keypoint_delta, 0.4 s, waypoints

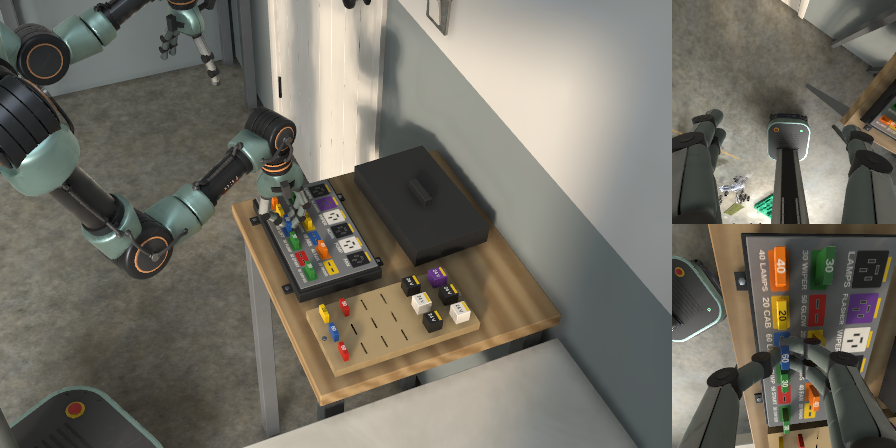R -89 1201 1204, 9 100 4, 91 -10 39, 2, tips 0 -9 144, 12 10 146, -12 9 146. L -298 1048 1512, 0 100 0, 75 0 -66, 126, tips 0 75 145, 12 -74 147, -12 -74 147. Base. Camera 1243, 1 71 70, 100 -1 0

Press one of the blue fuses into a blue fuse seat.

R499511499504500501496501497t500538471i500466478m500466478 L501501500 B500500500
